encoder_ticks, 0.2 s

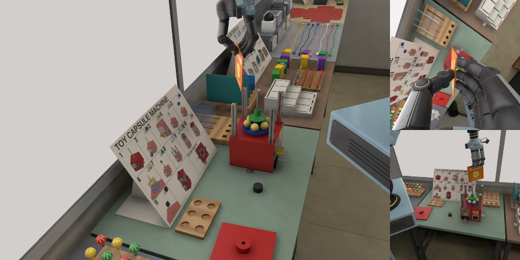R joints -9 28 16 104 -20 49 140, 676 204 406, 7 -12 -99, -25 -96 10, 0, tips 0 -11 175, 30 9 177, 0 9 177, -30 9 177. Torso joints 694. Camera -342 672 785, 82 -24 -52, -32 -94 -7
1941,2371,2225,3234,1821,2606,3646,0,0,-11,175,30,9,177,0,9,177,-30,9,177,694

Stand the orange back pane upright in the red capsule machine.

1900,2373,2179,3232,1856,2625,3828,0,0,13,162,30,-3,172,0,-4,172,-30,-3,172,694
